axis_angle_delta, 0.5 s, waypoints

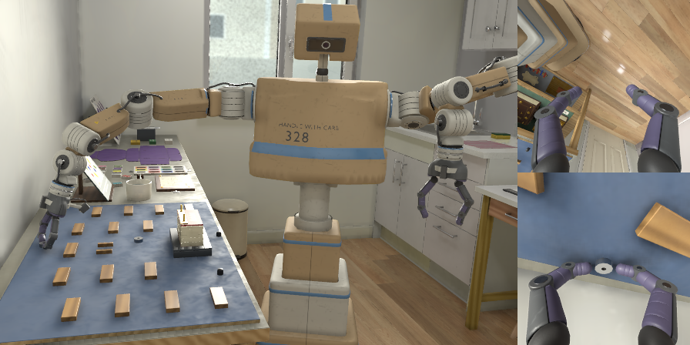R 402 -720 10, 22 -26 -94, 76 65 0, 33, tips 0 -24 130, 0 25 131. L 344 316 151, 0 0 -100, 51 86 0, 68, tips 0 43 146, 0 -42 147. Base. Camera 1571 -21 518, -97 -10 -22, -11 99 3

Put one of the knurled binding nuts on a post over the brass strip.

right position: 0.0 0.1 -0.3; rotation: -0.54 -0.82 0.20 0.1; gripper: 1.9; thumb: 0.0 0.4 -0.2; index: 0.0 -1.0 -0.3
left position: 0.0 0.0 0.0; rotation: -0.99 -0.09 0.07 0.1; gripper: 6.8; thumb: 0.0 0.0 0.0; index: 0.0 -0.1 0.0
base: 0.0 0.0 0.0
